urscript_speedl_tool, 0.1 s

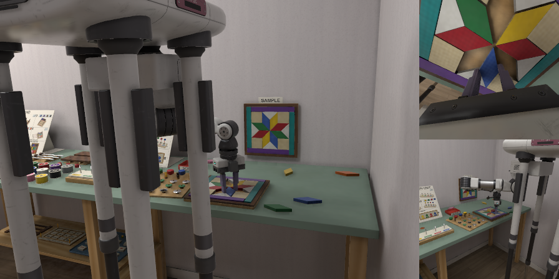R 57 443 1177, 0 100 -1, 92 0 39, 37. Base. Camera 479, -1 21 98, 100 4 0

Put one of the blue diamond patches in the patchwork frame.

speedl(in_tool([0.000, 0.005, 0.004, 0.00, 0.00, 0.00]), a=5)
rq_move(134)
set_base([0.000, 0.000, 0.00])
